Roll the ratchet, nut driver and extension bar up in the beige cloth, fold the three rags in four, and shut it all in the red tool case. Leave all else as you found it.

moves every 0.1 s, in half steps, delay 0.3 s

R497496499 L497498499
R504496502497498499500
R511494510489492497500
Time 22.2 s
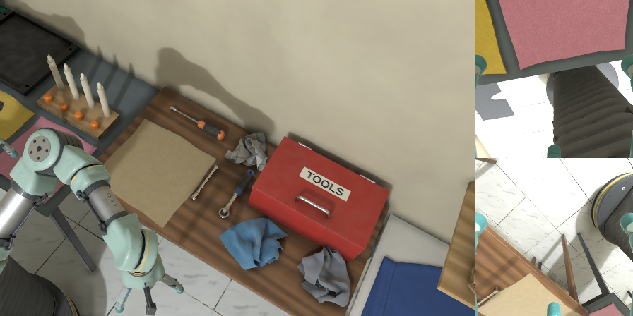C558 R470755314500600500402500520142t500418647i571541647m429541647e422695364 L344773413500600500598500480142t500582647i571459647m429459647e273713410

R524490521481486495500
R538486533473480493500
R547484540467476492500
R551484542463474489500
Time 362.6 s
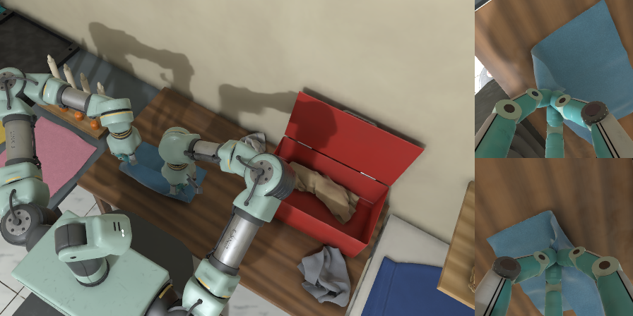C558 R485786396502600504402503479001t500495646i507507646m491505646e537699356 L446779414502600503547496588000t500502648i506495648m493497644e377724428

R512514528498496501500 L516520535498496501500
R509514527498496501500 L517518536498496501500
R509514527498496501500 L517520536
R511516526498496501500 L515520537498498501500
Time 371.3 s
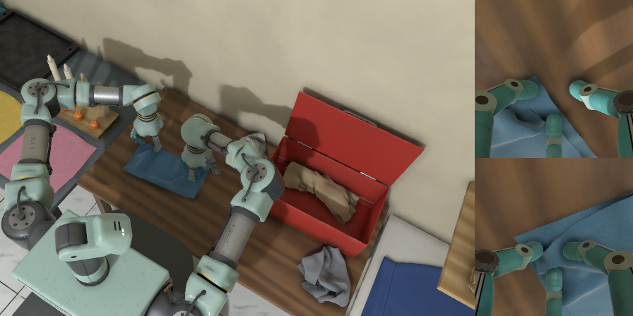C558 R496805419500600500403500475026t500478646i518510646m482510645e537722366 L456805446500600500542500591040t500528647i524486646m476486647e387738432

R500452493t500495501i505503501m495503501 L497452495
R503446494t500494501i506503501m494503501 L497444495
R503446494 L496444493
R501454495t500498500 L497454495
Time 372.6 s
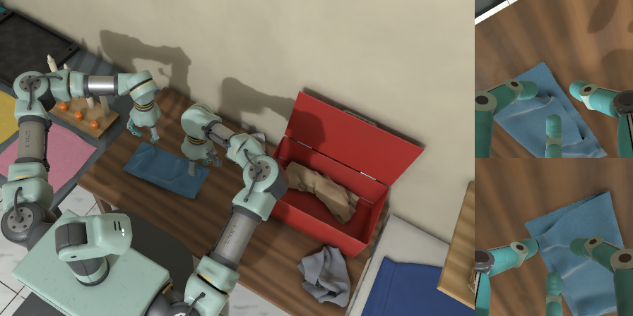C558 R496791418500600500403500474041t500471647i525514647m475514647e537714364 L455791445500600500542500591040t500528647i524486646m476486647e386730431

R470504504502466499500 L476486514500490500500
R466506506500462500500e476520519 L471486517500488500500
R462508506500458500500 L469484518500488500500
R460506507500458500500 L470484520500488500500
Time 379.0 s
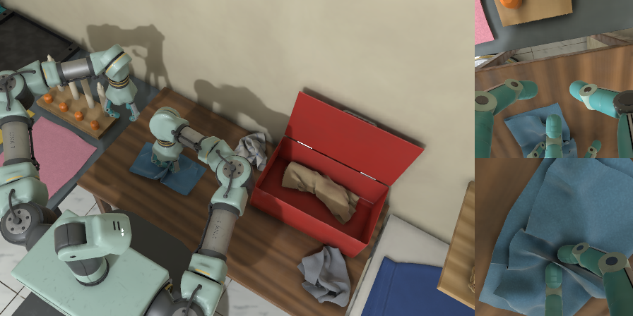C558 R473806424500600500460500408069t500391631i509504642m492504642e522734375 L436783459500600499518501598040t500528647i524486646m476486647e373727427

Ri487496492m513496492
hold
Ri486497492
Rt500501500m514497492
hold
Rt500502500
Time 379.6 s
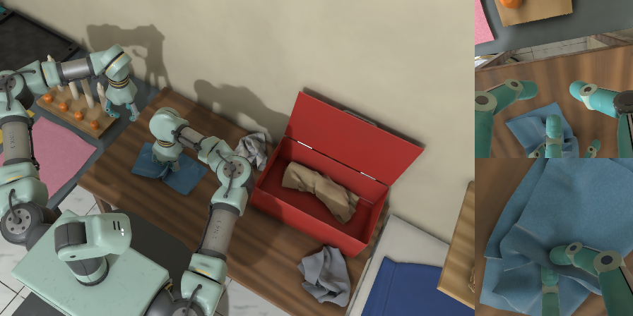C558 R473806424500600500460500408067t500392631i508499641m493499640e522734375 L436783459500600499518500598040t500528647i524486646m476486647e373726427

Rt500502501
hold
R501494497t500501501
R501492497
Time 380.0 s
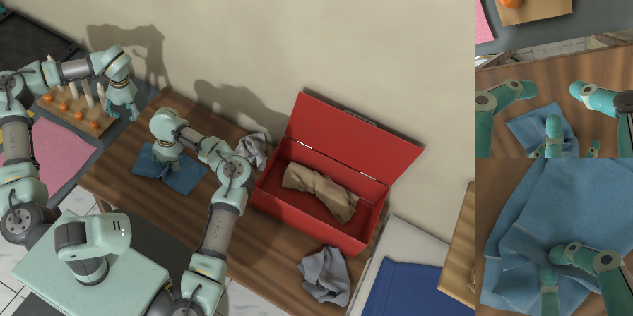C558 R473806424500600500460500408065t500394632i509499641m493498640e522734375 L436783459500600499518501598040t500528647i524486646m476486647e373726427

R501486497e496492500
R501480497e496488500
R501474497e496480498
R501470497e496486500
R501470497e498484497
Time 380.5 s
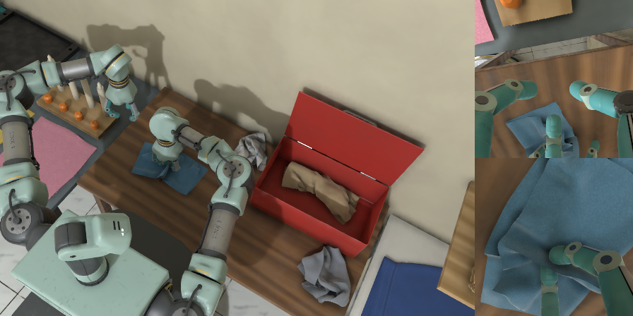C558 R473805424500600500460500408065t500395633i509499641m493498640e522733374 L436783459500600499518501598040t500528647i524486646m476486647e373727427

R501468497
R501468497
R501468497
R501470497
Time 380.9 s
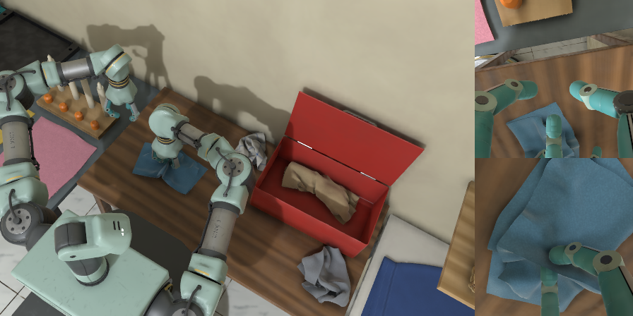C558 R473800424500600500460500408065t500395633i509499641m493498640e522729374 L436783459500600499518500598040t500528647i524486646m476486647e373727427

R501474497
R501480497
R501486497
hold
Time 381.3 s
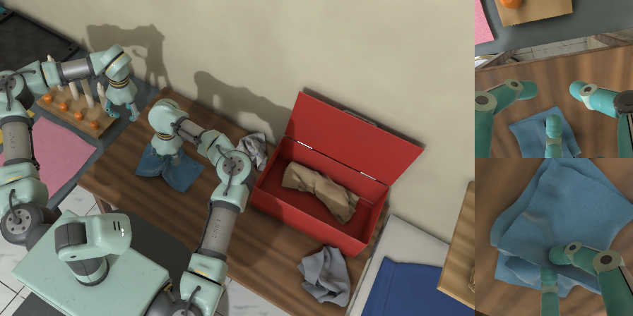C558 R473795424500600500460500408065t500395633i509499641m493498640e522726373 L436783459500600499518501598040t500528647i524486646m476486647e373727427

hold
hold
R502492496
R502486496
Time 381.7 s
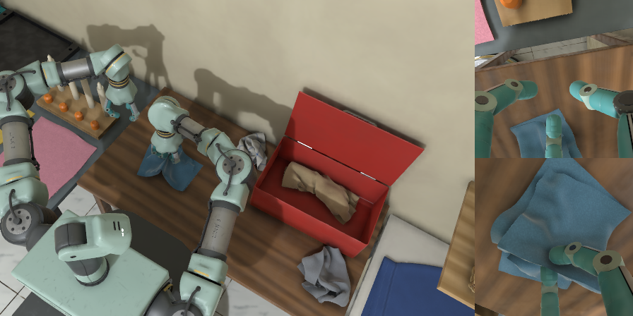C558 R473793424500600500460500408065t500395633i509499641m493498640e521725373 L436783459500600499518501598040t500528647i524486646m476486647e373727427

R502476496503500501500
R502468496
R504460495502502499500
R505454497502502499500
R505450497503502498500
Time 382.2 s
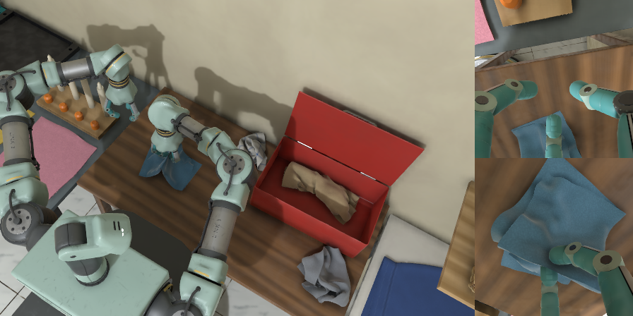C558 R474790424500600501460501408065t500395633i509499641m493498640e522723373 L436783459500600499518501598040t500528647i524486646m476486647e373727427

R505450497
R505448497503502498500
R505448497
R505448497502502499500
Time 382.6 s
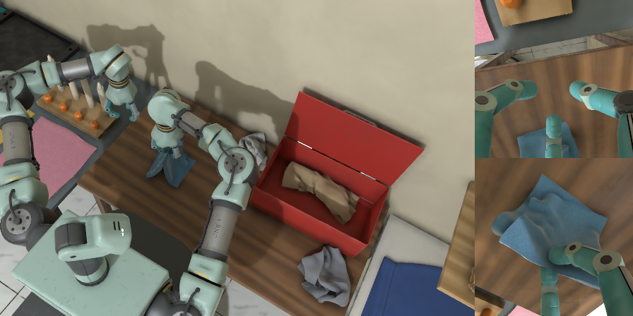C558 R474783424501600502459502409065t500395633i509499641m493498640e522718371 L436783459500600499518501598040t500528647i524486646m476486647e373727427

R505450497502502499500
R505454497502502499500
R505460497503502498500
R505468497
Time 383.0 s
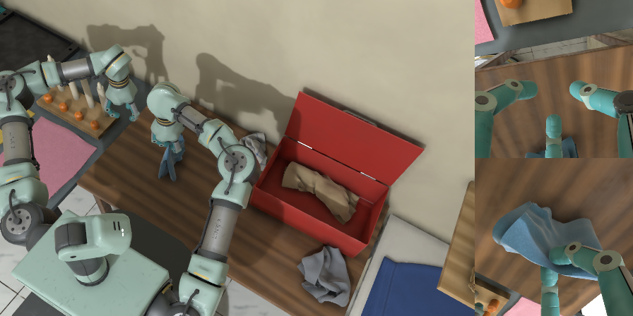C558 R475774424502600503458504409065t500395633i508499641m493498640e522712370 L436783459500600499518501598040t500528647i524486646m476486647e373727427

R503478498
hold
R501494497
hold
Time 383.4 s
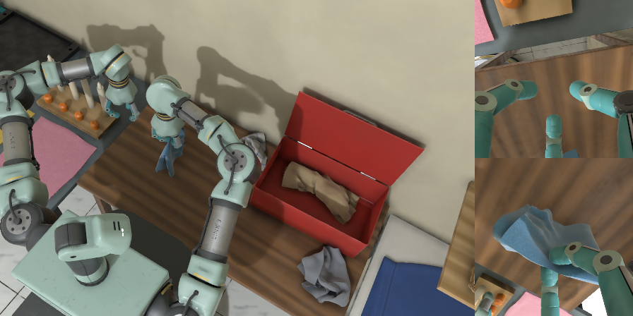C558 R476769424503600505457505410065t500395633i508499641m493498640e521709368 L436783459500600499518501598040t500528647i524486646m476486647e373727427

hold
hold
hold
hold
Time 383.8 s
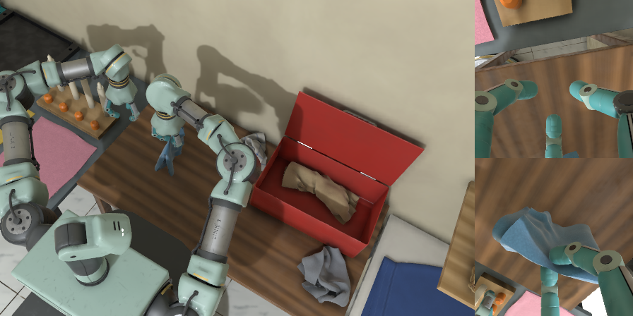C558 R476768424503600505457505410065t500395633i509499641m493498640e521709368 L436783459500600499518501598040t500528647i524486646m476486647e373727427

hold
hold
hold
hold
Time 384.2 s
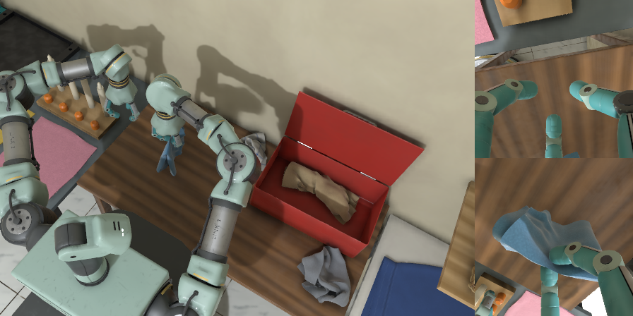C558 R476768424503600505457505410065t500395633i509499641m493498640e521708368 L436783459500600499518501598040t500528647i524486646m476486647e373727427

hold
hold
hold
hold
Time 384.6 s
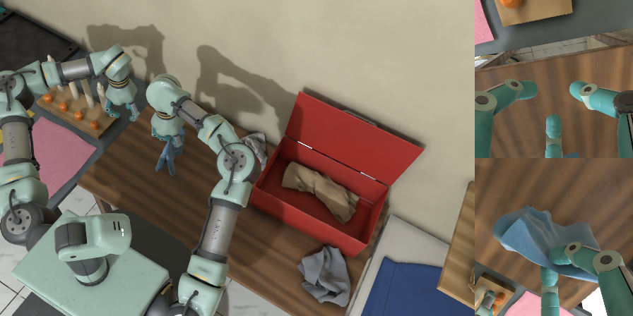C558 R476768424503600505457505410065t500395633i509499641m493498640e521708368 L436783459500600499518501598040t500528647i524486646m476486647e373727427

hold
hold
hold
hold
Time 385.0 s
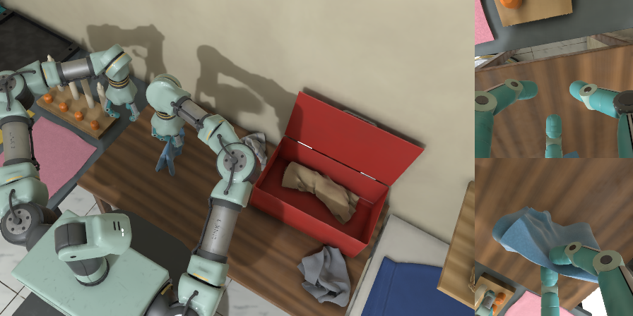C558 R476768424503600505457505410065t500395633i509499641m493498640e521709368 L436783459500600499518501598040t500528647i524486646m476486647e373727427

hold
R504494495
R510488494
R521482492
R531474489502500499500
R543466486502502499500
